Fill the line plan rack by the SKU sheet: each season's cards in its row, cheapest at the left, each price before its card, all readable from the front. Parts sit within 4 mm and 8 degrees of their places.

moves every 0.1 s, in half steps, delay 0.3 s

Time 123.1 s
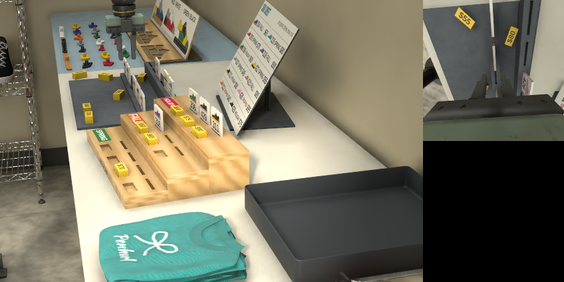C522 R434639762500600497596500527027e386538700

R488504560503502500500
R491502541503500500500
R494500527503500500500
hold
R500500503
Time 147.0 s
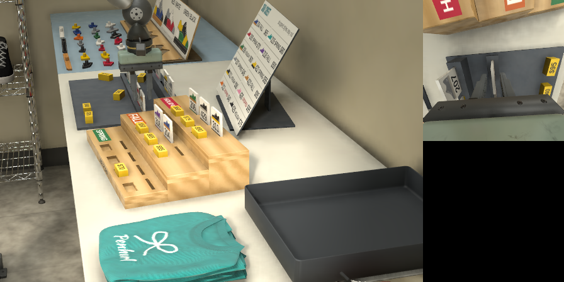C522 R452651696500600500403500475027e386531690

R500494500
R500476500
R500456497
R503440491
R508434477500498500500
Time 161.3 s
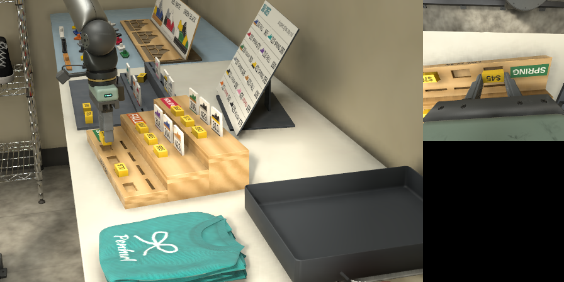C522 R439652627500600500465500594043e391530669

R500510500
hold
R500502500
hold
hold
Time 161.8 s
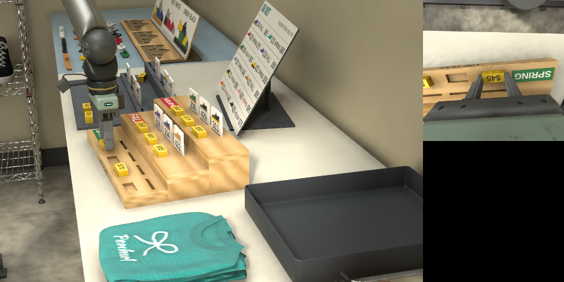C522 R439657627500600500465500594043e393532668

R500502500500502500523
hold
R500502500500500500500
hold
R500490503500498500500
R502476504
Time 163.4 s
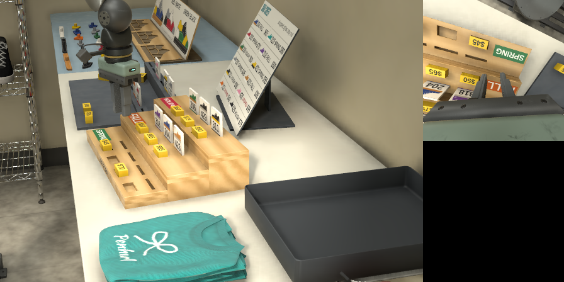C522 R446643644500600500434500575027e386525677

R535488574500466500500
R535488577500464500500
R534490575500464500500
R532490574500466500500
R532488574500466500500
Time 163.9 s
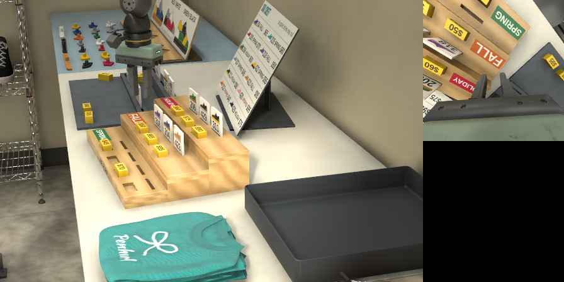C522 R456639667500600500411500545027e385527684

R533488573501464499500
R532490568501464499500
R527490561500466500500
R523492554500464500500
R520494543500464500500
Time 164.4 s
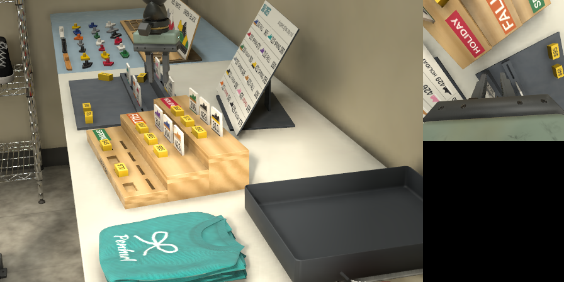C522 R465635688500600500401500512027e387532690

R515496533500470500500
R512496522501476499500
R506498514501482499500
R503500506
hold
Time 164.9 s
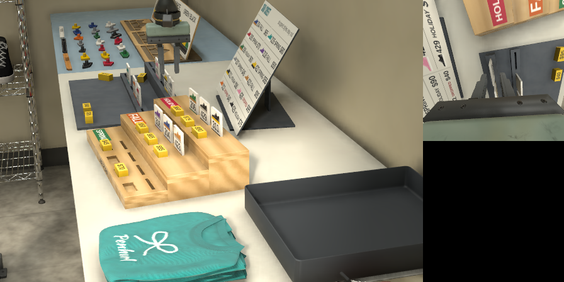C522 R471634700500600499402500483027e389537693

hold
hold
R499518499
R500536497499502501500
R500542497
R500534500
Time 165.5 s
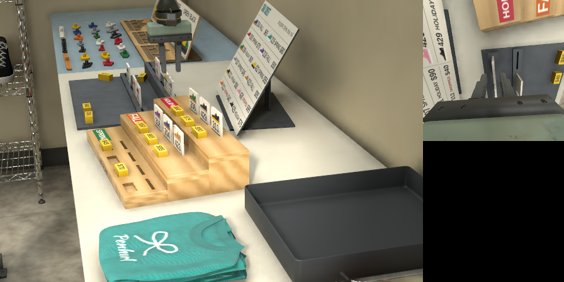C522 R472633702500600500403500475027e389538692

R500522500
R500512500
R500506500
hold
hold
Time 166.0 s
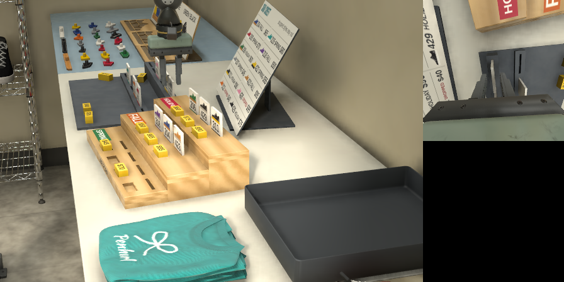C522 R472642701500600499403499476027e392543693

R500500500500500500473
hold
hold
hold
R500498500
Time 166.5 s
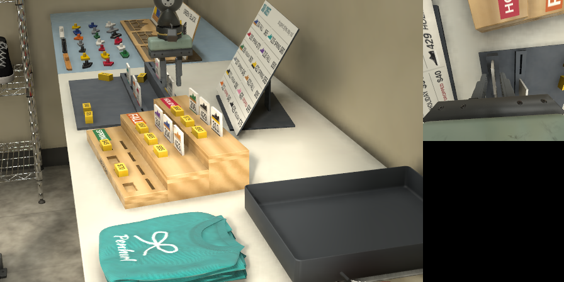C522 R472643701500600499403500476013e392543693

R499482499
R499464499
R495450490
R492446476500498500500
R484450452501496501500
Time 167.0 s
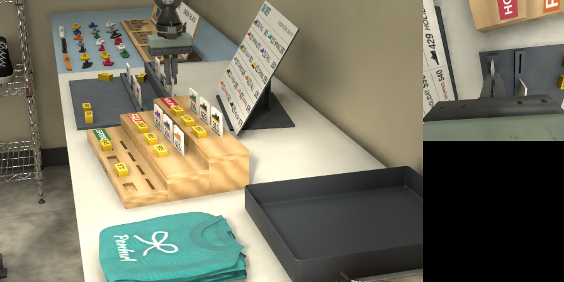C522 R471640701500600499403500476004e391542693

R476458429
R472468413500498500500
R467474406500496500500
R467488403500496500500
R467502401500496500500
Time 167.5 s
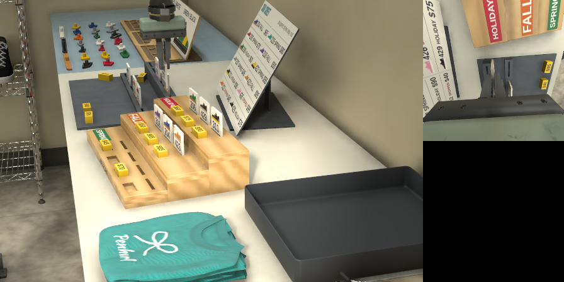C522 R467627688500600500404500474004e387531687

R466514402
R466518402499496501500
R469520402
R469522405500496500500
R469528410
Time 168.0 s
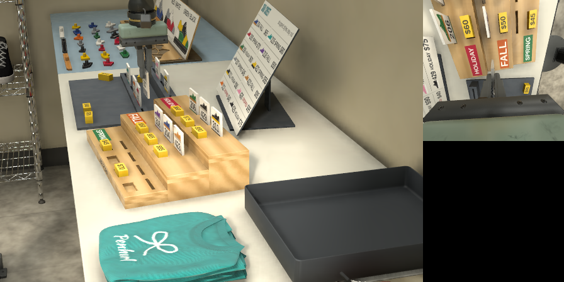C522 R458627661500600500405500470004e383520675

R472538419500496500500
R478544436
R484542452499498499500
R489536471499496499500
R495528485
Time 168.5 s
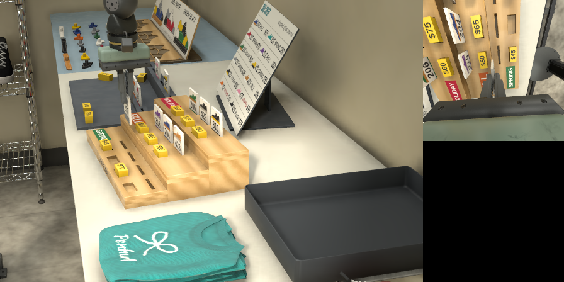C522 R450634638500600500406500467004e384520662

R498514493
hold
hold
R500510500
R501518499
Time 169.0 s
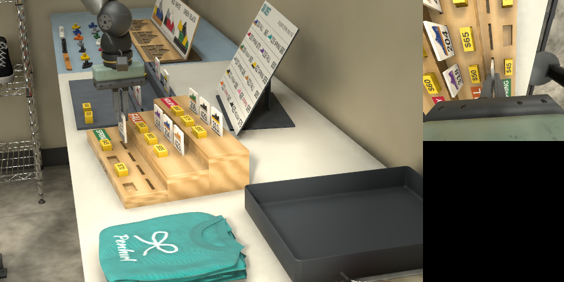C522 R448643630500600500406500465004e387523657

R501520499
R500518500
R500520500
R500520500
R501514501
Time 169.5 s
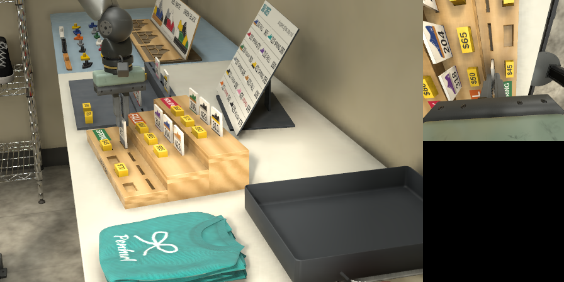C522 R448646630500600500406500465004e388525657

R500508500
R500504500
hold
hold
R500502500501500501510
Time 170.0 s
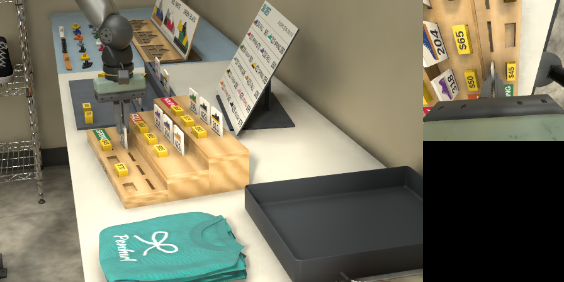C522 R448650630500600500406500465004e390527656

R500502500501500501506
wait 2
R500488500500500500505
R499470501
R496462513500498500500
R494466530500494500500
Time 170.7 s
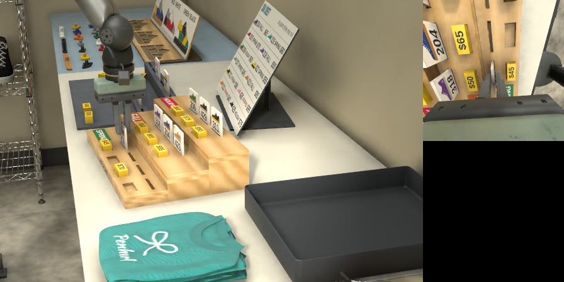C522 R448650630500600500406500465010e390528656

R489480553500492500500
R483494577500490500500
R480502594500488500527
R478506603500486500500
R477506607500486500500
